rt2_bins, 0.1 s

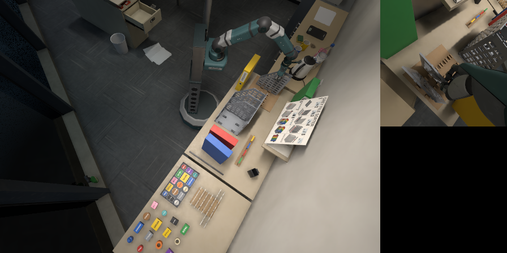R 640 -42 1041, 25 54 -80, -34 -72 -60, 0, tips 21 62 113, 23 74 99, 4 76 105. Base. Camera -101 -1117 2286, -1 37 -93, 100 9 3

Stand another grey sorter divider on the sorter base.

0 128 128 135 128 128 128 255 128 128 128 128 128 128 128 128 128 128 128 128
